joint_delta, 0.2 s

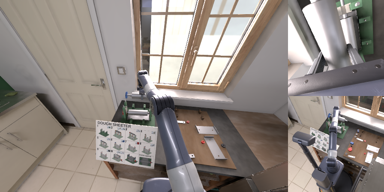R joints -21 65 21 -1 84 109, 709 248 264, 16 4 -99, -99 -4 -17, 55. Torso joints 559. Base. Camera 29 164 798, 78 8 -62, 10 -99 0

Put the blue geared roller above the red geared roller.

R463493525488500538489 B500500500
